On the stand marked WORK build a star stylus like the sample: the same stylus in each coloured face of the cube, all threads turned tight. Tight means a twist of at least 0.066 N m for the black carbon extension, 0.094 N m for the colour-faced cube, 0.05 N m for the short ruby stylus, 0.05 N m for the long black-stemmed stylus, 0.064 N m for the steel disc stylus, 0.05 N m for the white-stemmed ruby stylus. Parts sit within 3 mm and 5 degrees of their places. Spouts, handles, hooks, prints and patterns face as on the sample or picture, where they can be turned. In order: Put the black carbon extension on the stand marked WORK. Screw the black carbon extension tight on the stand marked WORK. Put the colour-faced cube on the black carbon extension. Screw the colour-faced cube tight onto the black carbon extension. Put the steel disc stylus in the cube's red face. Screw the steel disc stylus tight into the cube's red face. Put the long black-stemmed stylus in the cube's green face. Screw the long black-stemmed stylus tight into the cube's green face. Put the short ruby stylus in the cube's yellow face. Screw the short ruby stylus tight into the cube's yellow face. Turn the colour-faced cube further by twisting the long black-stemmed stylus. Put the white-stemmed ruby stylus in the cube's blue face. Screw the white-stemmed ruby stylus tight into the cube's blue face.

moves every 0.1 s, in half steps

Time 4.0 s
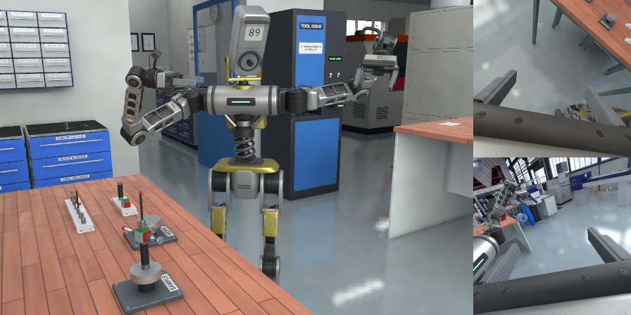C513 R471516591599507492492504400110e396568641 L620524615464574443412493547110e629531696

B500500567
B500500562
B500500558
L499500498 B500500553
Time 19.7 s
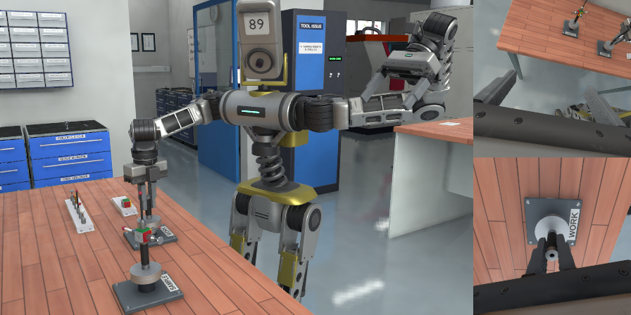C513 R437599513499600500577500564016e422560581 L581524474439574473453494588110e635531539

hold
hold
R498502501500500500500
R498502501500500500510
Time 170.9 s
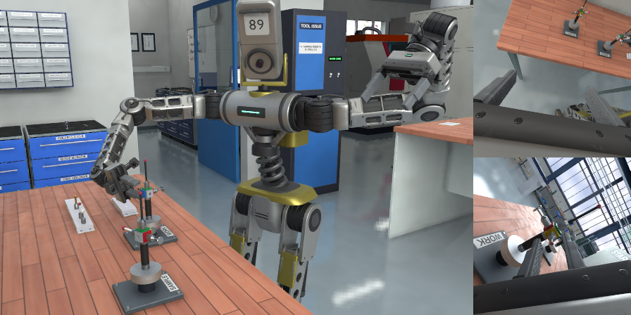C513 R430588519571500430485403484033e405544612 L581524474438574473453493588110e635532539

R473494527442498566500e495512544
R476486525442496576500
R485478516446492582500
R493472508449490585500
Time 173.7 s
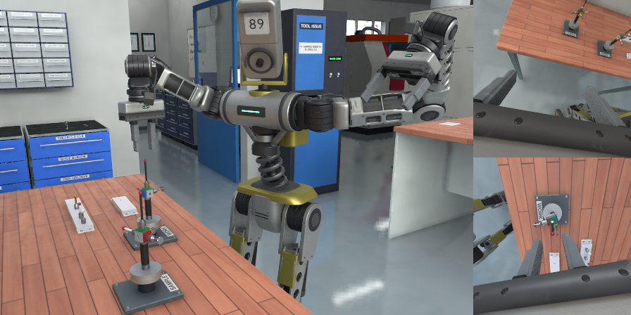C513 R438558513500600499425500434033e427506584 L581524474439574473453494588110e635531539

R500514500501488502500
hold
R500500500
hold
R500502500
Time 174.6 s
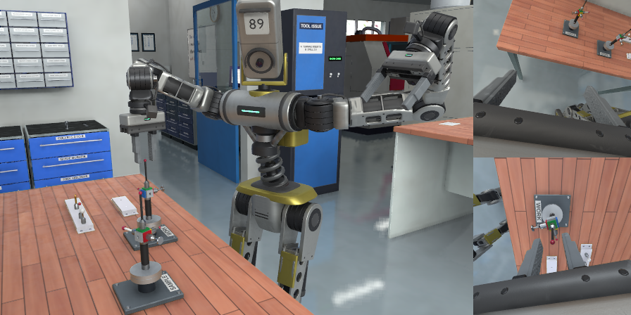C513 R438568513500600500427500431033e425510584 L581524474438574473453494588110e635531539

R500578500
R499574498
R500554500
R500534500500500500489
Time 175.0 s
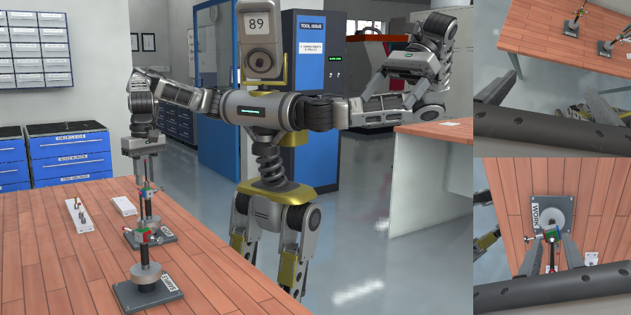C513 R438582513500600500427500431030e423516583 L581524474439574473453494588110e635531539

R500516500
R500506500500500500486
R500502500
hold
hold
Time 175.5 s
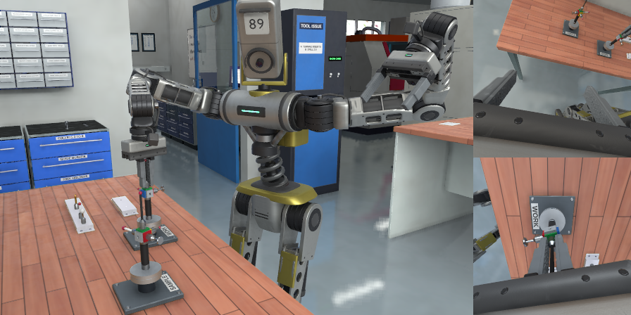C513 R438583512500600500427500431012e422517582 L581524474439574473453494588110e635531539

R500502500500508500500
R500502500500546500500e506488501
R500502500500588500500
R500502500500606500500
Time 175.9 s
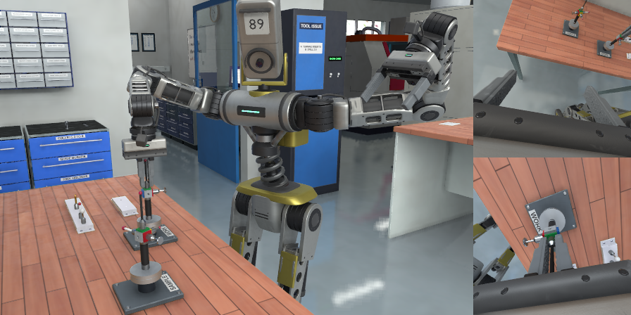C513 R438583512500600500405500470012e423515582 L581524474438574473453494588110e635532539

R500502500500610500500
R500502500500610500500e512480499
R500502500500610500500
R500500500500610500500
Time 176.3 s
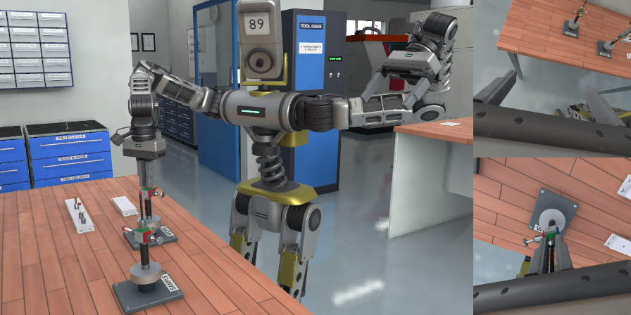C513 R438583512500600500414500551012e426511582 L581524474438574473453494588110e635532539

R500500500500610500500
R500500500500610500500
R500500500500610500500e518478494
R500500500500610500500e510488497
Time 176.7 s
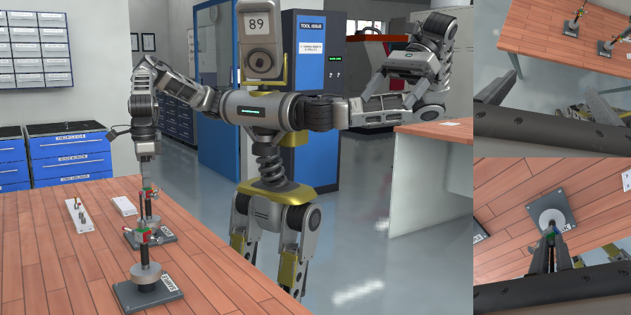C513 R438583512500600500480500598012e429507581 L581524474439574473453494588110e635532539

R500500500500606500500
R500500500500584500500e502498499
R500500500500556500500e494506502
R498500501500528500500
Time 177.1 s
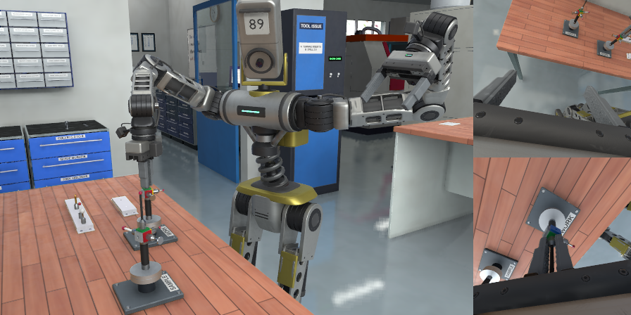C513 R438583512500600500533500594012e429507581 L581524474439574473453493588110e635532539

R498500501500510500500
hold
hold
R498500501500502500521
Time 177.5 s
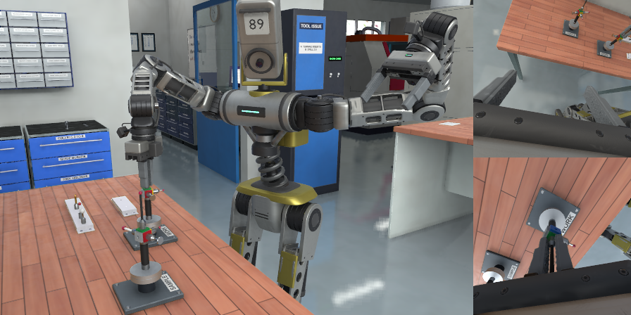C513 R438583512500600500535500594013e429507581 L581524474438574473453494588110e635532539

hold
R500500500
hold
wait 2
R500482500500492500500
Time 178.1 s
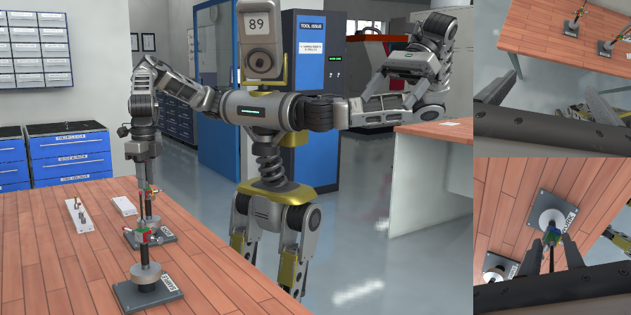C513 R438583513500600500536500593033e429507581 L581524474439574473453494588110e635532539

R500462500500480500500
R500434500500464500500
R500416500500452500500
R497420502500450500500
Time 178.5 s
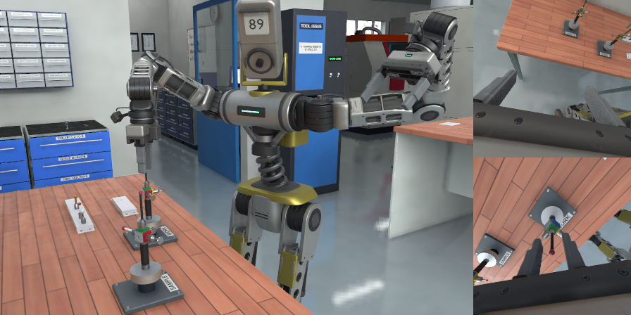C513 R437570513500600499511501599033e429504584 L581524474439574473453494588110e635532539

R491438504498454501500
R470466513493456508500
R447494522485454516500
R430516527477444527500
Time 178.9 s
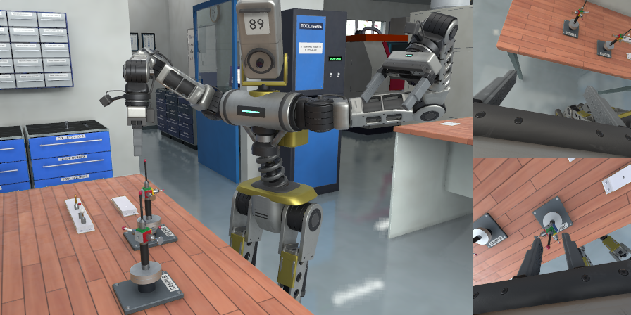C513 R431561515495600493475506597033e425501591 L581524474438574473453493588110e635532539

R419530528472436536500
R411538531473426545500
R406544537482420550500
R403550544499416546500
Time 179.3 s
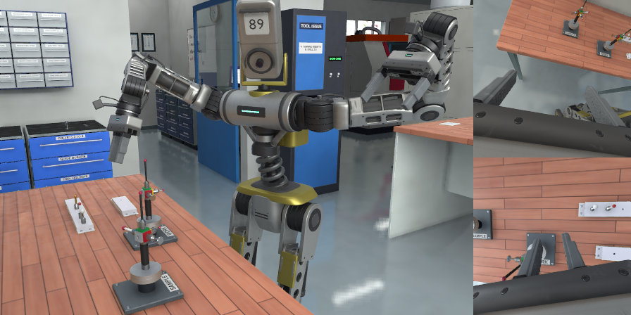C513 R411569522475591466426505567033e414505611 L581524474438574473453493588110e635532539

R403556547517414537500e462556566
R412558545531420525500e470560540
R423556544538428511500e478556514
R432554546544434499500e486546491
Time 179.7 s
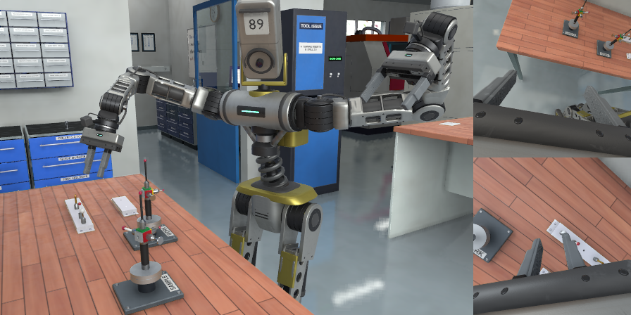C513 R392582532479593469402481511033e407517620 L581524474438574473453494588110e635532539

R437554546547438490500
R444558542545440484500
R450566537537442483500
R463564527523454488500
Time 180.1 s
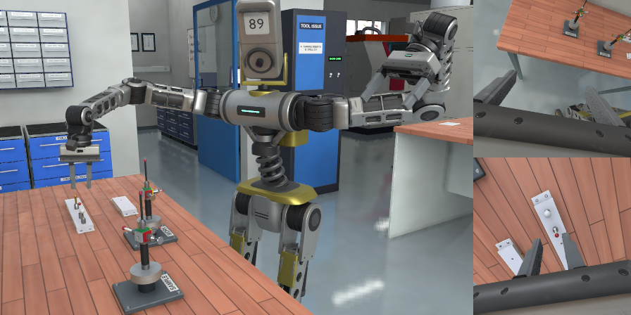C513 R379595542498600495407496462033e406527610 L581524474439574473453494588110e635531539

R481548511509472496500
R494528502503488500500
R500512500
hold
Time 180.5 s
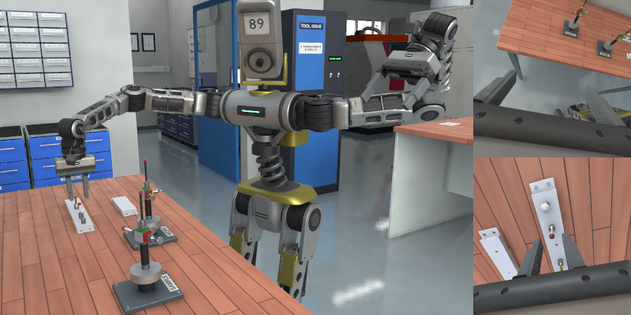C513 R377603543500600500413500451033e407531607 L581524474439574473453494588110e635531539

R500498500500500500500
hold
hold
hold
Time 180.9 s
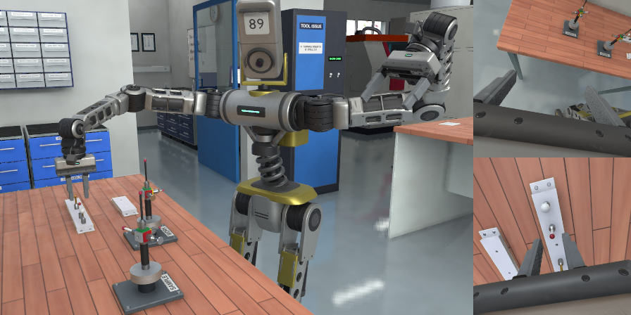C513 R377602543500600500413500451033e407531607 L581524474439574473453494588110e635531539

R499514498
R500528500
R500548500
R500562500
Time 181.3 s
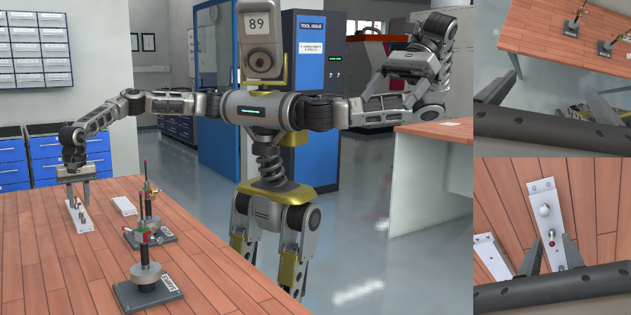C513 R377610543500600500413500451033e407534606 L581524474438574473453494588110e635531539

R500554500
R500536500498500501491
R500518500
R500506500500500500479
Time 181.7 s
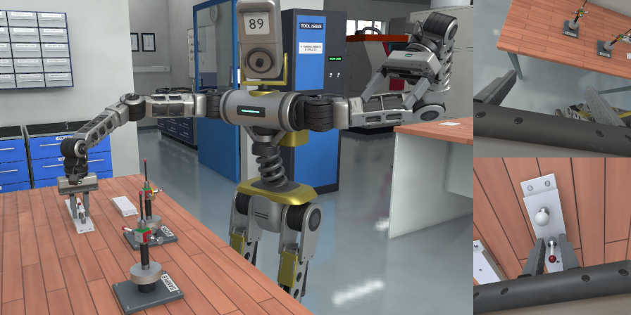C513 R377617543500600499413500451012e407539605 L581524474439574473453494588110e635531539

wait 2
R500500500
R500498500500500500497
R500486500499498498500
R504470499496496498500
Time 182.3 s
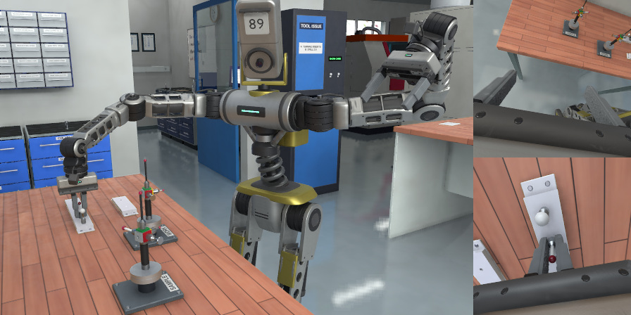C513 R377616543500600499413500450012e407538605 L581524474439574473453494588110e635531539

R519456496484492492500
R537448490471490484500
R554456485460488480500
R564466482455486479500e492502580
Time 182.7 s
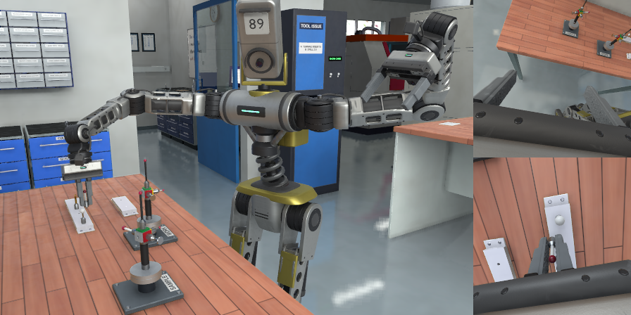C513 R384606541511597480417498444012e404535617 L581524474438574473453493588110e635531539

R564472482452486478500e496510575
R561474482452486478500e500524570
R560478483451488481500e500532564
R558480484451488481500
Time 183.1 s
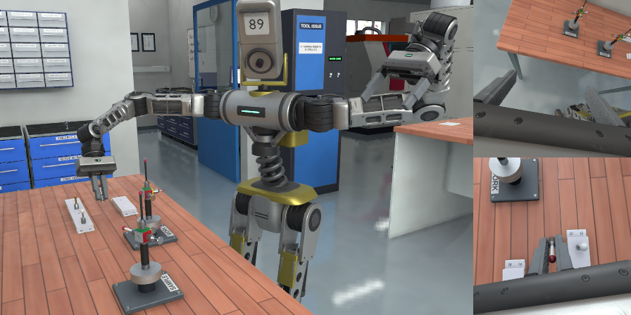C513 R398600537528581448422488438012e404540633 L581524474438574473453493588110e635532539

R558478484450490482500
R558478484450490482500
R556476486450492482500
R558476484448492484500
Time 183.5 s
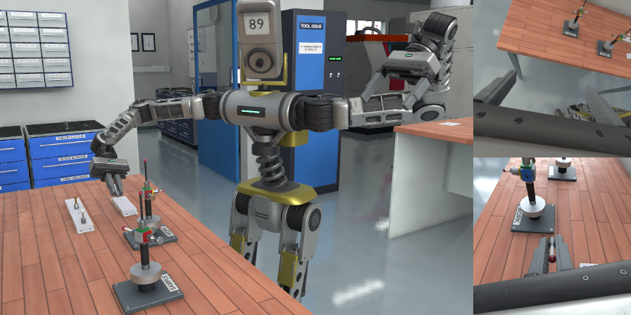C513 R411595534542551425424475440012e406549643 L581524474438574473453493588110e635532539

R560476483448494486500
R563476481449496488500
R564476472450496490500
R561478465453498490500
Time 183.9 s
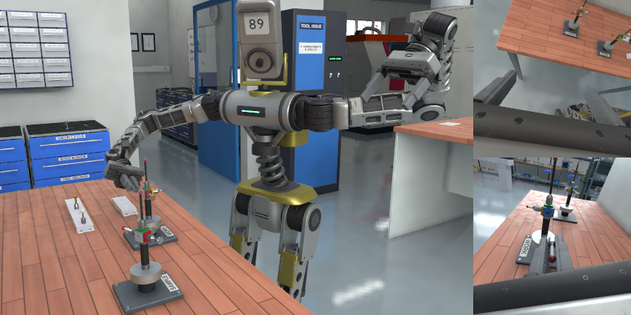C513 R425590529548515414423460450012e409561645 L581524474438574473453494588110e635532539

R545486464468498494500
R527494470483500497500e505530474
R511498482
hold
